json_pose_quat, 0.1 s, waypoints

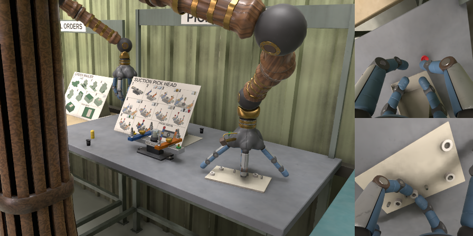R 473 -461 10, 0 0 -100, 88 47 0, 14, tips 0 -17 164, 146 0 158, 0 17 164, -146 0 157. L 686 395 139, 0 0 -100, 93 36 0, 42, tips 0 31 179, 31 0 178, 0 -30 179, -30 0 179. Base. Camera -524 -940 507, 76 60 -26, 63 -78 3
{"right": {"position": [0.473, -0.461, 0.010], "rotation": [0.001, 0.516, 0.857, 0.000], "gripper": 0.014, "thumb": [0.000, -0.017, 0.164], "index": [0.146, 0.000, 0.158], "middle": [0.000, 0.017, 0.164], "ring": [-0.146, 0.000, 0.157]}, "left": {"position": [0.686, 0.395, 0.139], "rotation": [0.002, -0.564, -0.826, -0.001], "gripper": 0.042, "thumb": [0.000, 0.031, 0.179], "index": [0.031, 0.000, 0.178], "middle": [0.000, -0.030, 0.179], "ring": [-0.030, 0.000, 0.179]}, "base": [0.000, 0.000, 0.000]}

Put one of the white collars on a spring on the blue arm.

{"right": {"gripper": 0.000, "thumb": [0.000, -0.014, 0.161], "index": [0.138, 0.000, 0.164], "middle": [0.000, 0.012, 0.159], "ring": [-0.139, 0.000, 0.163]}, "left": {"rotation": [0.002, -0.567, -0.824, -0.001], "gripper": 0.043, "thumb": [0.000, 0.032, 0.179], "index": [0.031, -0.001, 0.179], "middle": [-0.001, -0.031, 0.179]}}
